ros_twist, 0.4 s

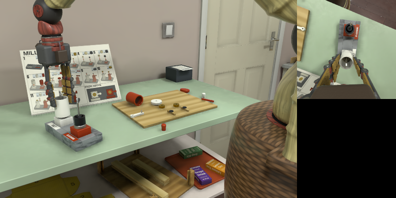R 642 388 981, 0 0 -100, -30 95 0, 47. Camera -176 615 1253, 77 -55 -33, -59 -81 -2

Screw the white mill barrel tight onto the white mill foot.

twist: {linear: {x: 0.000, y: 0.000, z: 0.000}, angular: {x: 0.00, y: 0.00, z: -2.03}}
gripper: {position: 0.045}
